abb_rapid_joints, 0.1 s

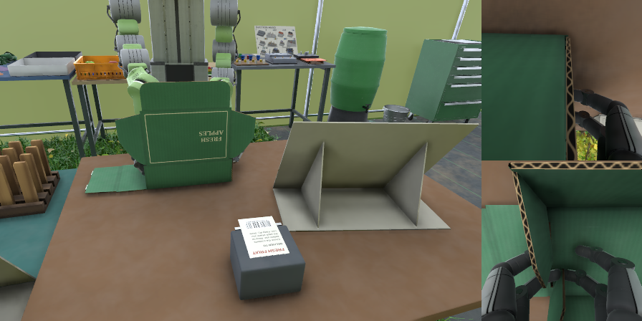R joints -12 32 36 24 37 -112 -47, 636 -76 14, 1 0 -100, -10 99 0, 36, tips 19 -24 142, 18 28 141, -18 6 134, -18 -8 135. L joints -8 -14 58 58 16 -80 -54, 627 147 19, 58 3 -82, -7 100 -1, 5, tips 18 11 130, 18 -11 129, -18 -11 131, -18 10 131. Torso joints 649. Base. Camera 1495 38 486, -88 16 -45, 16 99 3
T_ROB_R: MoveAbsJ [-12.2,32.5,36.1,24.1,36.7,-112.2,-47.0], vmax, fine, tool0;
T_ROB_R: g_MoveTo 36.4;
T_ROB_R: Set_thumb [18.7,-24.5,141.9];
T_ROB_R: Set_index [18.4,28.0,141.2];
T_ROB_R: Set_middle [-18.4,5.9,134.1];
T_ROB_R: Set_ring [-18.4,-7.8,134.7];
T_ROB_L: MoveAbsJ [-8.3,-14.0,57.6,58.5,15.8,-79.6,-54.4], vmax, fine, tool0;
T_ROB_L: g_MoveTo 5.3;
T_ROB_L: Set_thumb [18.0,10.5,129.7];
T_ROB_L: Set_index [18.4,-10.8,129.0];
T_ROB_L: Set_middle [-18.4,-10.5,130.8];
T_ROB_L: Set_ring [-18.4,10.4,130.9];
Set_torso [649.2];
Set_base [0.0,0.0,0.0];

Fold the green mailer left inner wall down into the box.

T_ROB_R: MoveAbsJ [-12.1,31.8,35.0,24.8,35.8,-110.4,-48.3], vmax, fine, tool0;
T_ROB_R: g_MoveTo 7.9;
T_ROB_R: Set_thumb [18.8,-17.8,142.4];
T_ROB_R: Set_index [18.4,5.9,135.7];
T_ROB_R: Set_middle [-18.4,-21.6,111.5];
T_ROB_R: Set_ring [-18.4,21.8,111.1];
T_ROB_L: MoveAbsJ [-9.4,-16.4,54.5,61.0,9.6,-71.2,-54.4], vmax, fine, tool0;
T_ROB_L: g_MoveTo 0.0;
T_ROB_L: Set_thumb [18.4,6.6,127.5];
T_ROB_L: Set_index [18.4,-6.1,126.5];
T_ROB_L: Set_middle [-18.4,-3.0,125.7];
T_ROB_L: Set_ring [-18.4,3.7,125.9];
Set_torso [647.4];
Set_base [-0.2,-0.1,0.0];
